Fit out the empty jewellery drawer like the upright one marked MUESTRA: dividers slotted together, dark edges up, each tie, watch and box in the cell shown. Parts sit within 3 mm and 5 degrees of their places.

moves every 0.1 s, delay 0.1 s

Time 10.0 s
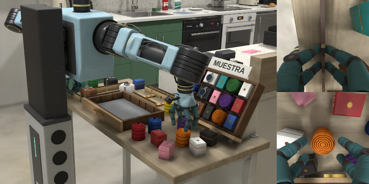C518 R545641584500600500444500583055t519464631i519535631m481535631r481465631e537564511 L413655723500600500584500555001t519509630i519492631m481493631r481510631e360557688

L500494499t500473483i500539469r500463471
L500485499i500538470m500537470r500463472
L504471497500503500500t500474484
L510458493500507500500
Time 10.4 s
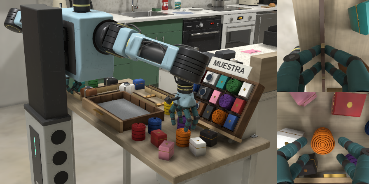C518 R545641584500600500444500583055t519464631i519535631m481535631r481465631e537564511 L413653723500600500584500555000t519508630i519492631m481493631r481509630e360557687

L524454486500515500500e496495493
L541459479501525500500e504499508
L555471471501533501500e514502526
L564484467501537501500e526503543
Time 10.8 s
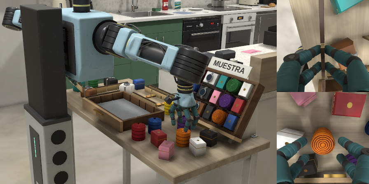C518 R545641584500600500444500583055t519464631i519535631m481535631r481465631e537564511 L421639718500600501592500539000t519508630i519492631m481494631r481509630e358555684

L567493462500538500500e536504552
L567498459500537500500e545506556
L565499455500536499500
L564499452501535499500
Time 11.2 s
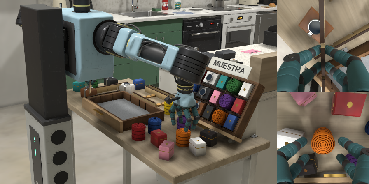C518 R545641584500600500444500583055t519464631i519535631m481535631r481465631e537564511 L443636706499600502600501498000t519508630i519492631m481493631r481509630e369556699

L561499449501535499500
L559499446501535499500
L556500443500536498500
L553500441500537498500e593504523
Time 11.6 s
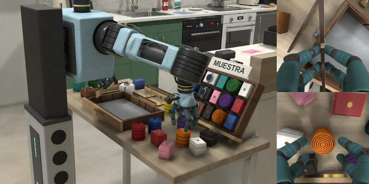C518 R545641584500600500444500583055t519464631i519535631m481535631r481465631e537564511 L463636690500600504591501459000t519507630i519492631m481493631r481509630e392558716

L549501442500537498500
L543503447500535498500
L534506456500529499500
L523509468499521499500
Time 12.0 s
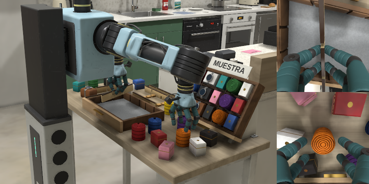C518 R545641584500600500444500583055t519464631i519535631m481535631r481465631e537564511 L478637672503600504568501427000t519507630i519492631m481493631r481509630e422560722

L514509481499513499500
hold
L502503497
hold
